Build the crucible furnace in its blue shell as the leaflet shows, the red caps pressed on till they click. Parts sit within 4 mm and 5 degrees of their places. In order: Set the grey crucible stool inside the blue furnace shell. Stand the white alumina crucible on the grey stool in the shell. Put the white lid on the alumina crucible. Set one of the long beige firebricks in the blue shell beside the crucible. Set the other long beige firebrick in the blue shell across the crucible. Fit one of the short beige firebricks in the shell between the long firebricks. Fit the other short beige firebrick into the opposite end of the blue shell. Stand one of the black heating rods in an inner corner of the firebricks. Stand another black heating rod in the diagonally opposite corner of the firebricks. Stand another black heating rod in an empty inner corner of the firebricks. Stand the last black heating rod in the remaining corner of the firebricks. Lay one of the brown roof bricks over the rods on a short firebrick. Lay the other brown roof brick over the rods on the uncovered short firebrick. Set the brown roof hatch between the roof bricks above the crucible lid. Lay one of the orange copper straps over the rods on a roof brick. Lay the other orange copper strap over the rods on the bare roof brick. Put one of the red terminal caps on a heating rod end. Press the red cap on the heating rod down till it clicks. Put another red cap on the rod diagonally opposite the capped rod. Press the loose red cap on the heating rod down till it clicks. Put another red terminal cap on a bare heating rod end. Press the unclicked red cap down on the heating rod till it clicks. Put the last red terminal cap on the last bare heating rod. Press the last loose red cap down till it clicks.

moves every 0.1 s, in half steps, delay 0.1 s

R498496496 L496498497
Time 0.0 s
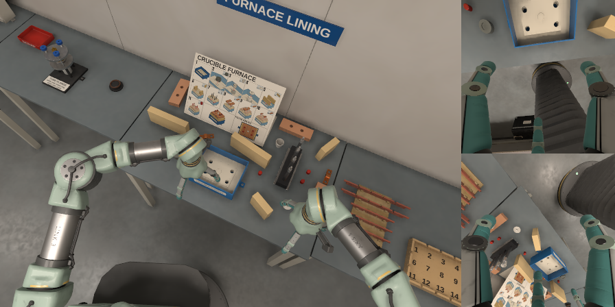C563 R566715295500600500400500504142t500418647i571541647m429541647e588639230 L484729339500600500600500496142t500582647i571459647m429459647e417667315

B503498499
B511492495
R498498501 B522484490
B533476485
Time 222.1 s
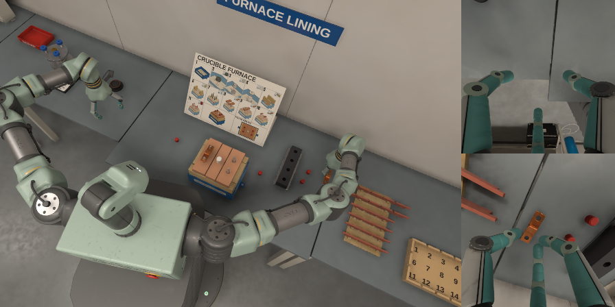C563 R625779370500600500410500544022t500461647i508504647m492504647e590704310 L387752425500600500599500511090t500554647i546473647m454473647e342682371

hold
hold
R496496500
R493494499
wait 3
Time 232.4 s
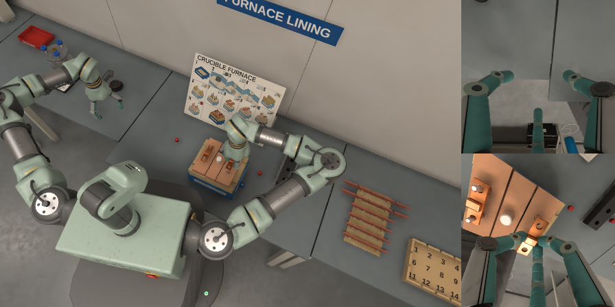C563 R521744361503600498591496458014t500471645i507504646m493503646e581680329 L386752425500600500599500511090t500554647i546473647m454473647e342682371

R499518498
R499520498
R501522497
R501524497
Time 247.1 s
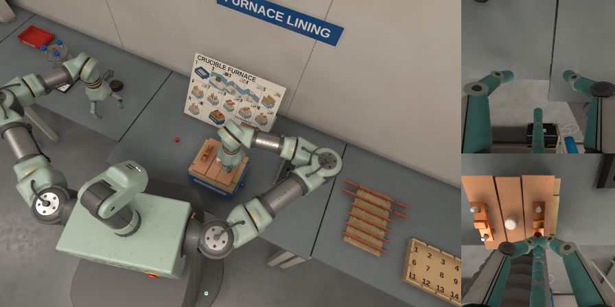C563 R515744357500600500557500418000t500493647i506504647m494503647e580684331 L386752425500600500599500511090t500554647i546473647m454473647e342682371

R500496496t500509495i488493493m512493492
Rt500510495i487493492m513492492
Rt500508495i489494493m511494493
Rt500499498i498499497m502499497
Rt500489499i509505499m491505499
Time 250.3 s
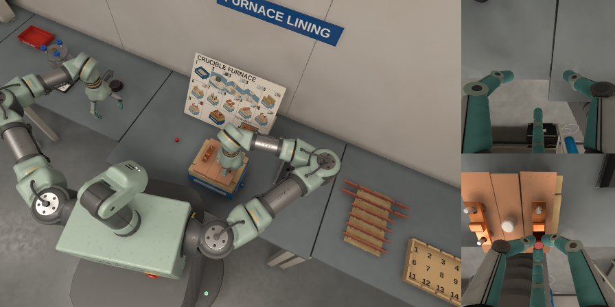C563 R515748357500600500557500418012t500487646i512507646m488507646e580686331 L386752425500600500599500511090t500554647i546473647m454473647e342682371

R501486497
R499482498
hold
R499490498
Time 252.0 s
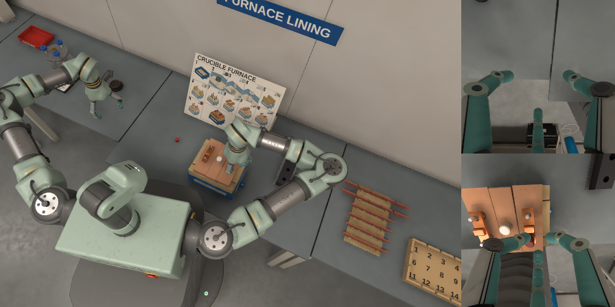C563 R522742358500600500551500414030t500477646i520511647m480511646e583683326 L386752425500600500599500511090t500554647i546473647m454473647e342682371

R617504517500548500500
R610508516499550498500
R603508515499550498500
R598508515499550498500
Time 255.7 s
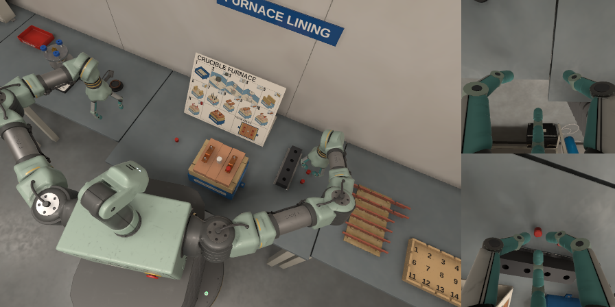C563 R607778373500600500436500424031t500477646i520511647m480512646e592700306 L386752425500600500599500511090t500554647i546473647m454473647e342682371

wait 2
R497510499
R496524497
R496540497
R496544497
R499540498
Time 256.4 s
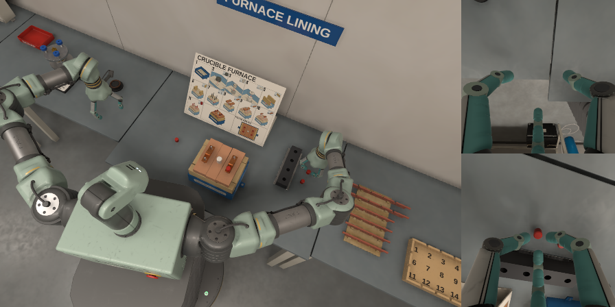C563 R607781373500600500436500423031t500477646i520511647m480512646e591702307 L386752425500600500599500511090t500554647i546473647m454473647e342682371

R499530498
R499518498
hold
hold
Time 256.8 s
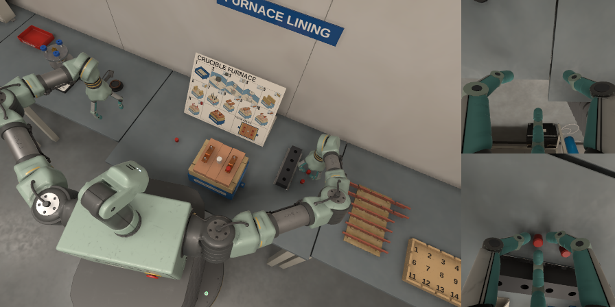C563 R607787373500600500436500423031t500477646i520511647m480512646e591705308 L387752425500600500599500511090t500554647i546473647m454473647e342682371

hold
hold
Rt500504500i495497499m504498500
Ri495497499
Rt500504500i495498500
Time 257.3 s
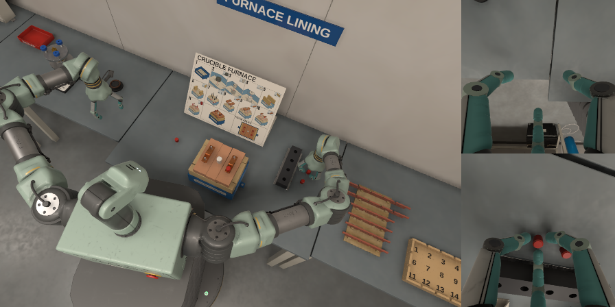C563 R607788373500600500436500424027t500479646i518510646m481511646e591705308 L386752425500600500599500511090t500554647i546473647m454473647e342682371

Rt500504500i496498500m504498500
Rt500504500i497498500m504498500
Rt500504500i496498500m504498500
Rt500504500i496498500m504497500
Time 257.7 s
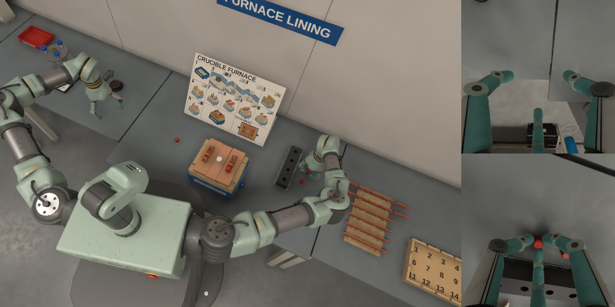C563 R607788373500600500436500424017t500483646i514508646m486509646e591705308 L386752425500600500599500511090t500554647i546473647m454473647e342682371

Rt500499500i501500500m504497500
Rt500507497i491494495m509494495
Rt500515492i481489488m518489488
Rt500517491i480489487m518490487
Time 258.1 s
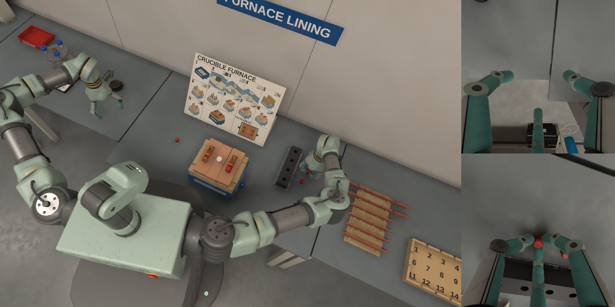C563 R607788373500600500436500424014t500484647i513507646m488507646e591705308 L386752425500600500599500511090t500554647i546473647m454473647e342682371

Rt500515492i482490488m516491489
Ri482489489
Ri483489489
R496486497
R496466497500498500500
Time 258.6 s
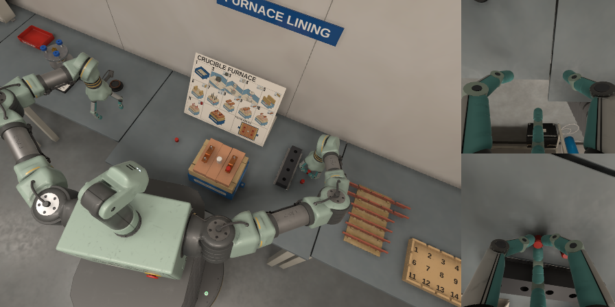C563 R607788373500600500436500424012t500485646i512507646m489506646e591705308 L387752425500600500599500511090t500554647i546473647m454473647e342682371

R495436498502494499500
R492406497502486499500
R481382498500478500500
R467368496500472500500
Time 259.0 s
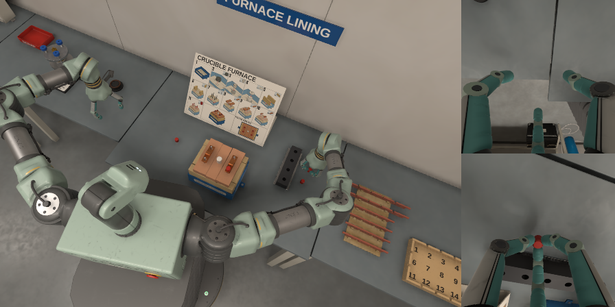C563 R607780373500600500438500422012t500485646i512507646m489506645e592701306 L387752425500600500599500511090t500554647i546473647m454473647e342682371

R449364495500468500500
R429370492500464500500t500516491i481487487m518491488
R407386491498462501500t500518490i479485485m521489486
R388404489498460501500t500520488i476484482m523488484e499458498
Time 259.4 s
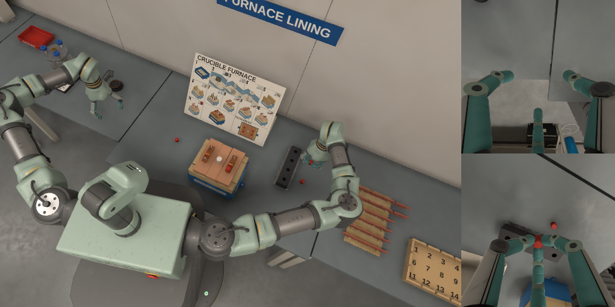C563 R600760373500600501451501413012t500485646i512507646m489506645e593693302 L386752425500600500599500511090t500554647i546473647m454473647e342682371

R373426490498458501500
R362444489500456500500
R356462487500454500500
R353474488501454502500
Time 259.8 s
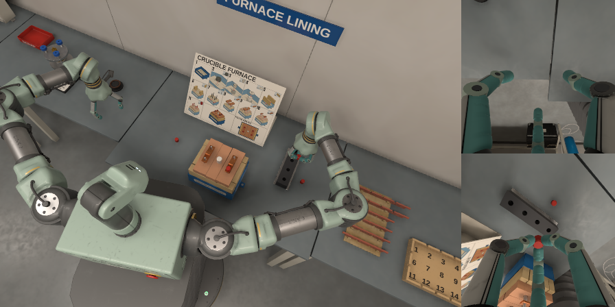C563 R582747371500600500472500404011t500486645i512507646m489507645e593687301 L386752425500600500599500511090t500554647i546473647m454473647e342682371

R352480487499452503500
R350482487499452503500t500514493i483487488m516491490
R350484487498452501500i483487489m515492491
R352484487500454500500
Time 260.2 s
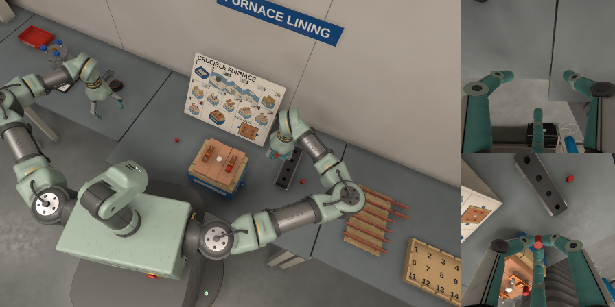C563 R558743370500600500498500400012t500486646i512507646m489507645e592685307 L386752425500600500599500511090t500554647i546473647m454473647e342682371

R352484487500456500500
R352484487501456502500e452484594
R352486487499456503500
R350484487499458503500
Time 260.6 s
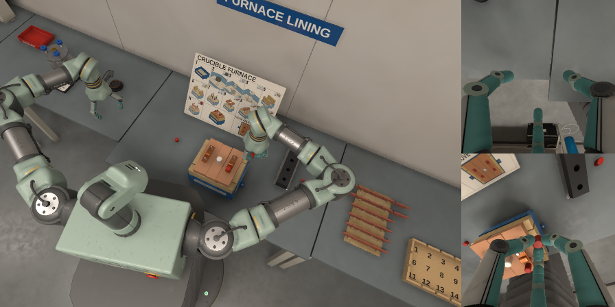C563 R534741368501600500523500403012t500485646i513507646m489507645e586684320 L386752425500600500599500511090t500554647i546473647m454473647e342682371

R352486487498460501500
R352488487500464500500
R362490486500468500500
R377492488501474502500
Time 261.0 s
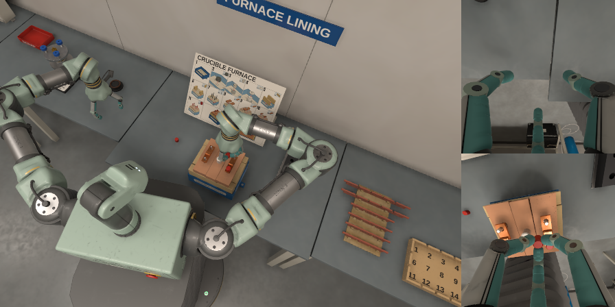C563 R511739367500600500545500410012t500485646i513507646m489507645e574681338 L386752425500600500599500511090t500554647i546473647m454473647e342682371

R402498489501480502500
R425504491501486502500
R453506494501490502500
R473504495
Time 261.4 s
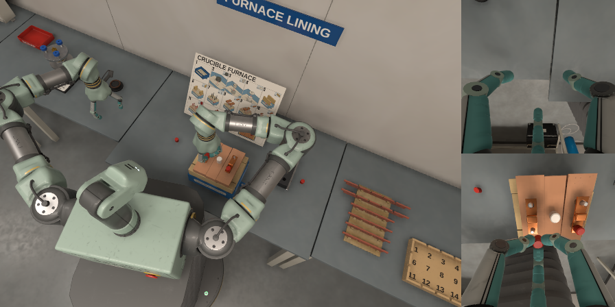C563 R493739365500600500556500417012t500485646i513507646m489507645e561680350 L386752425500600500599500511090t500554647i546473647m454473647e342682371

hold
hold
hold
hold
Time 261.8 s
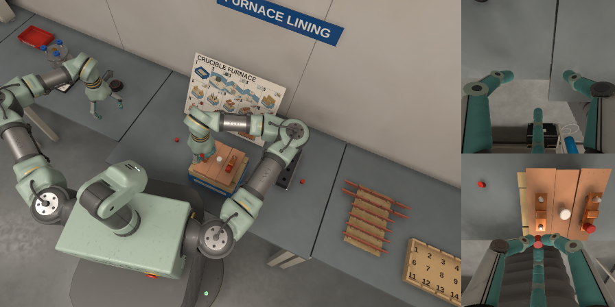C563 R489739365500600500558500418012t500485646i513507646m489507645e558681353 L386752425500600500599500511090t500554647i546473647m454473647e342682371

hold
hold
hold
Rt501514493i482487488m514491492
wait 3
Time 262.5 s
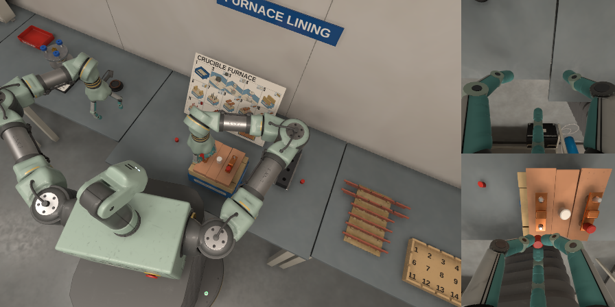C563 R489739365500600500558500418012t500485646i513507646m489507646e559681353 L386752425500600500599500511090t500554647i546473647m454473647e342682371

R504498498
R505498497
hold
hold
hold
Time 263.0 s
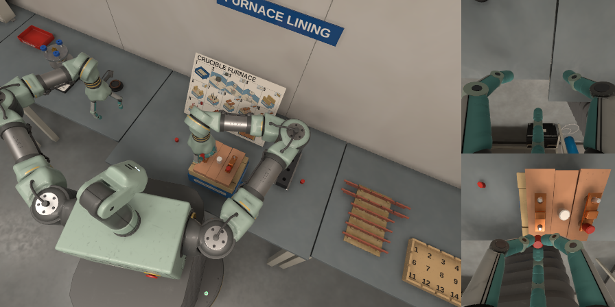C563 R490740365500600500558500418012t500485646i512507646m489507646e559681352 L386752425500600500599500511090t500554647i546473647m454473647e342682371

hold
R507508501499500498500
R512518506
R515524508500500496500
R513524509
R509520505
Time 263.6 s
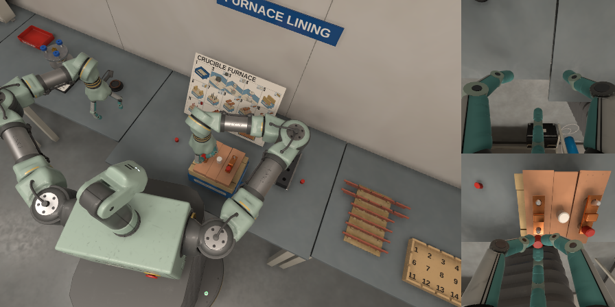C563 R491742366501600500558499418012t500485646i512507646m489506646e559682352 L386752425500600500599500511090t500554647i546473647m454473647e342682371

R505520502
R502520499
R501520497
R501516497
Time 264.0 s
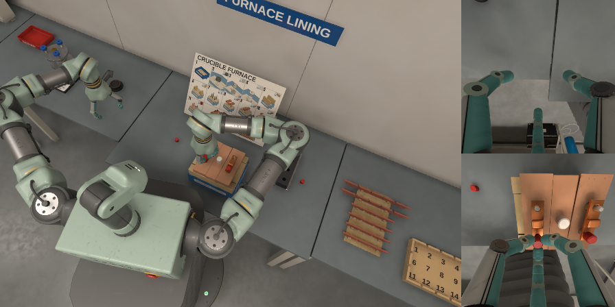C563 R492745367502600500558499418012t500485646i512507646m489506646e560684352 L386752425500600500599500511090t500554647i546473647m454473647e342682371

hold
hold
Rt501516492i482486487m516491490
Rt501518490i479485484m518490488
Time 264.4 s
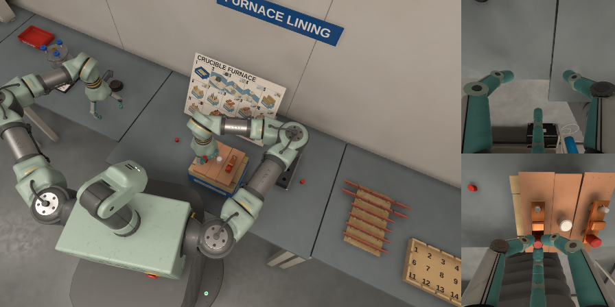C563 R492748367502600500558499418012t500485646i512507646m489506646e560685352 L386752425500600500599500511090t500554647i546473647m454473647e342682371

Rt501520489i477484482m520489486
Rt501510495i488491492m511494494
Rt500499500i500500501m500500501
Rt500498500i501501500m498501500
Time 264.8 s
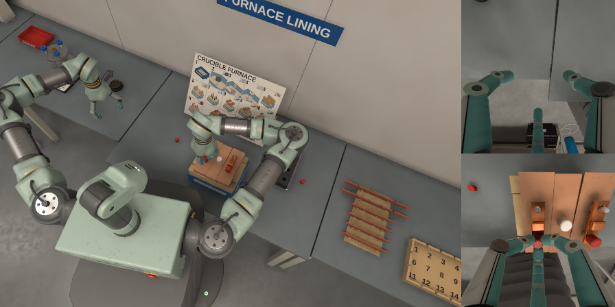C563 R492748367502600500558499418012t500485646i513507646m489507646e560685352 L386752425500600500599500511090t500554647i546473647m454473647e342682371

Rt500497500i502501500m497501500
Rt500497500i503502500m497502500
Rt500494500i506504500m493504500
hold
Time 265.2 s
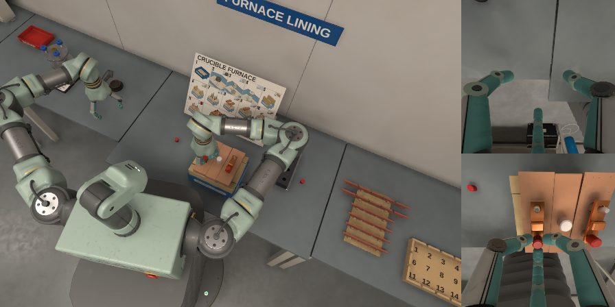C563 R492748367502600500558499418019t500481646i515509646m486508646e560686352 L386752425500600500599500511090t500554647i546473647m454473647e342682371

Rm495503500
hold
hold
R501492497
R501484497
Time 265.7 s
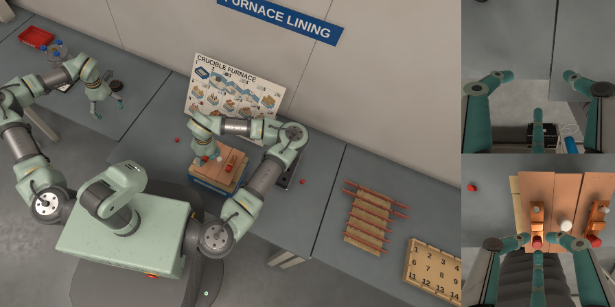C563 R492748367502600500558499418030t500477646i520512646m480512646e560686352 L386752425500600500599500511090t500554647i546473647m454473647e342682371

R501476497
R502472499499500503500
R502474499500500504500
hold
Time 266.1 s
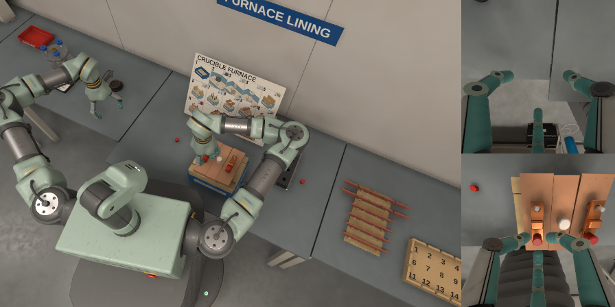C563 R492745367502600500558499418031t500477646i520512646m480512646e560684352 L386752425500600500599500511090t500554647i546473647m454473647e342682371

hold
hold
hold
Rt500503500i497498500m503498500
Rt500504500i496498500
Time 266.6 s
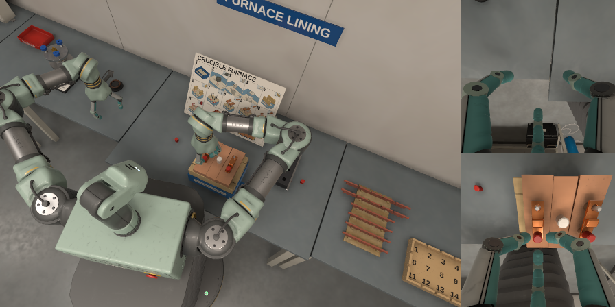C563 R492743367500600500558500418031t500477646i520512646m480512646e560683351 L386752425500600500599500511090t500554647i546473647m454473647e342682371

Rt500504500i496498500m503498500
Rt500504500i496498500m503498500
Rt500504500i496498500m503498500
Rt500504500i496497500m503498500
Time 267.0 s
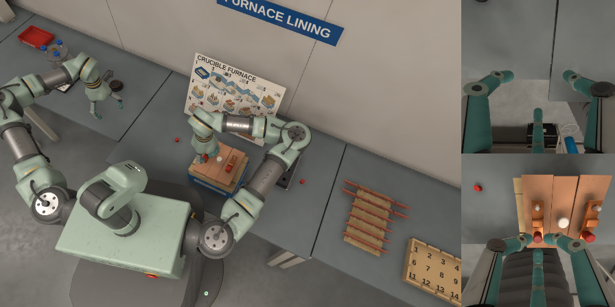C563 R492743367500600500558500418021t500482646i516509647m484509646e560683351 L386752425500600500599500511090t500554647i546473647m454473647e342682371

Rt500504500i496497500m504498500
Rt500504500i496497500
Rt500504500i495498500m504498500
Rt500504500i495498500m504498500
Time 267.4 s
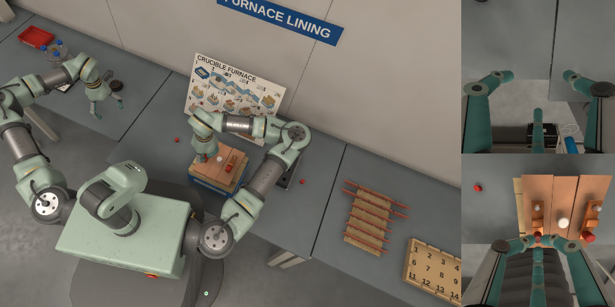C563 R492743367500600500558500418011t500487646i511506647m487507646e560683351 L386752425500600500599500511090t500554647i546473647m454473647e342682371

Rt500504500i495498500m504498500
Rt500504500i495497499m504498500
Rt500504500m504498500
Rt500504500i497498500m504498500
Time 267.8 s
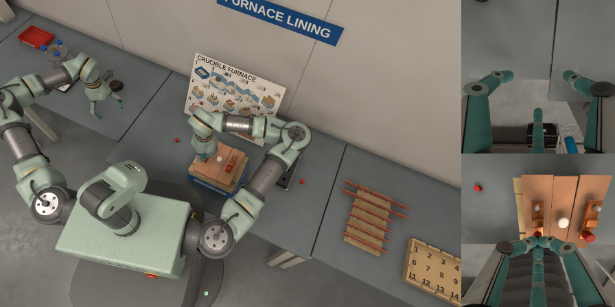C563 R492743367500600500558500418002t500491646i506504647m491505647e560683351 L386752425500600500599500511090t500554647i546473647m454473647e342682371

Rt500504500m504497500
R501502497t500503499i496497498m504498498
R501506497t500505498i493495496m506496497
R503512496m506496496
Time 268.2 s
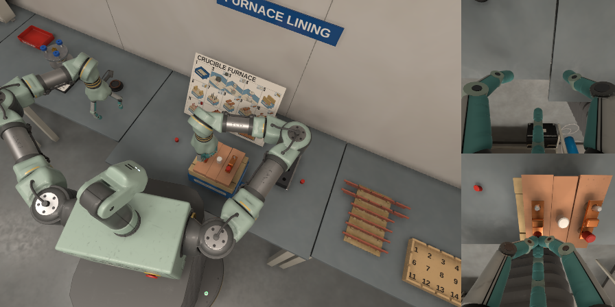C563 R492743367500600500558500418000t500493647i506504648m493504647e560683351 L386752425500600500599500511090t500554647i546473647m454473647e342682371

R503518496t500505497
R505524496
R505530496t500508496i491495495m509495495
R507534497
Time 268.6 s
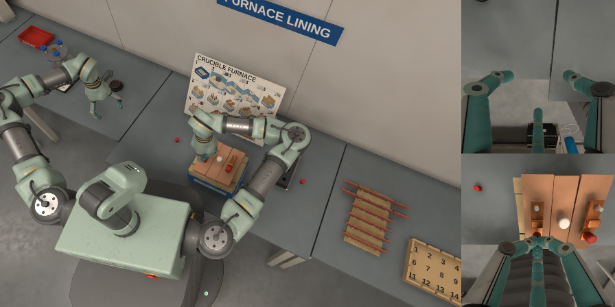C563 R492744367500600501558501418000t500492647i505503647m493503647e561684351 L386752425500600500599500511090t500554647i546473647m454473647e342682371

R507536497
hold
hold
hold
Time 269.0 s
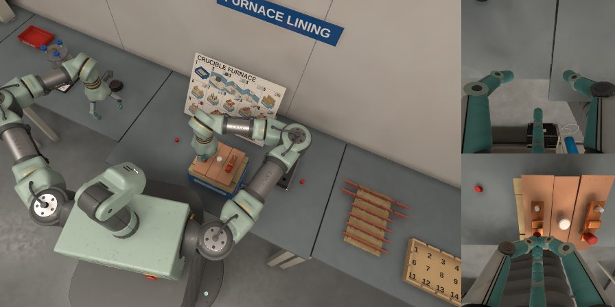C563 R492744367499600502558502418000t500492647i505503647m492503647e561684351 L386752425500600500599500511090t500554647i546473647m454473647e342682371

R505534496
R505524496
R502514495
R502504495
R500496496
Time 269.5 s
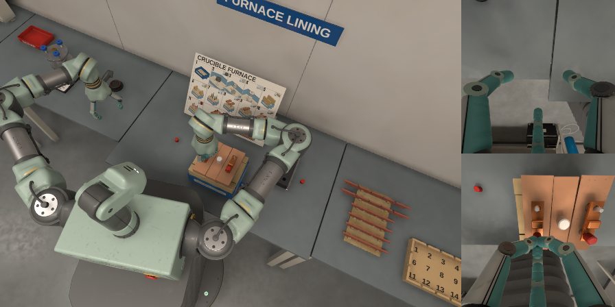C563 R492744367500600501558501418000t500492647i505503647m492503647e561684351 L386752425500600500599500511090t500554647i546473647m454473647e342682371

R500494496497500499500
hold
Rm509495495
Rt500508496i489493494m510495495
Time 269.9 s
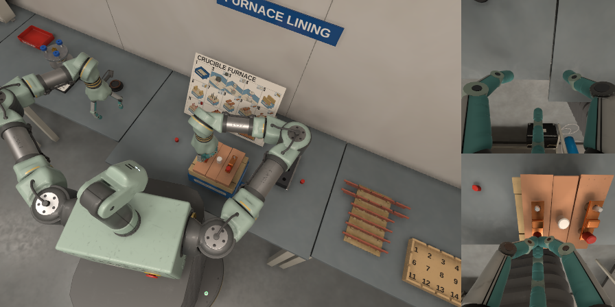C563 R492744367500600500558500418000t500493647i505504647m493504647e561684351 L386752425500600500599500511090t500554647i546473647m454473647e342682371

R501496497t500509496i488493493m511494494
Rt500510495i487492492m512493493
Rt500508496i489493493m510494494
Rt500499498i498499497m502499497
Rt500490499i509505499m492505499
Rt500487499i512507499m489507499
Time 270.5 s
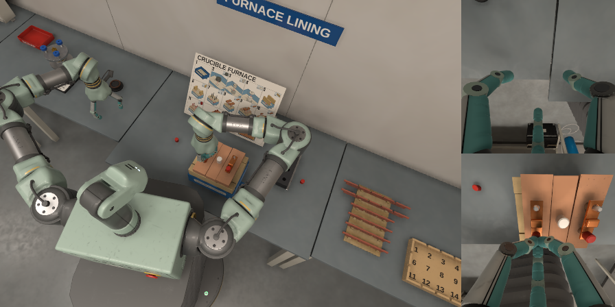C563 R492744367500600499558499418000t500493647i505504647m493503647e560683351 L386752425500600500599500511090t500554647i546473647m454473647e342682371

hold
Rm494504501
hold
hold
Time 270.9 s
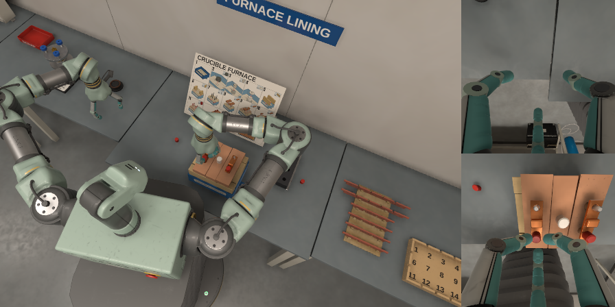C563 R492744367500600500558499418023t500480646i516510646m483510646e560683351 L386752425500600500599500511090t500554647i546473647m454473647e342682371

R501502497
R501512497
R501520497
R501524497
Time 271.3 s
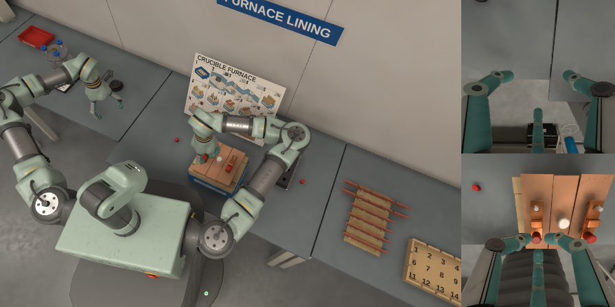C563 R492745367500600499558499418025t500480646i517510646m483510647e560684351 L386752425500600500599500511090t500554647i546473647m454473647e342682371

R501518497
R501510497
hold
hold
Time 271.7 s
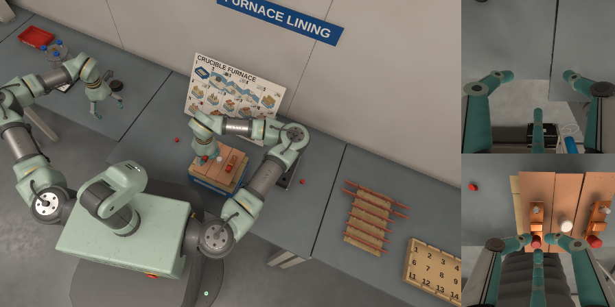C563 R492748367500600499558499418025t500480646i517510646m483510647e560686352 L386752425500600500599500511090t500554647i546473647m454473647e342682371

hold
Rt500503500i497498500m503498500
Rt500504500i496498500m504497500
Ri496498500
Rt500504500i496497500m504497500
Rt500499500i496497500m504498500
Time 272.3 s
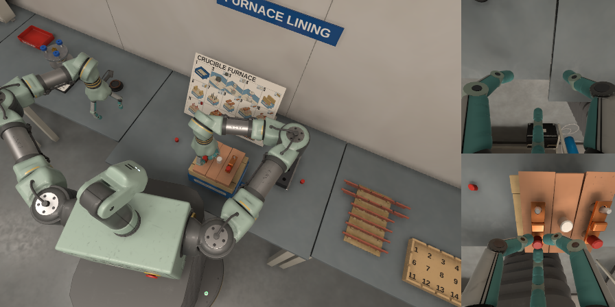C563 R492748367500600500558499418018t500483646i514509646m486508647e560686352 L386752425500600500599500511090t500554647i546473647m454473647e342682371

Ri496497500m501500500
Rt500504498i495497497m506497497
Rt500514494i486492491m515491491
Rt500520490i479489485m523487484
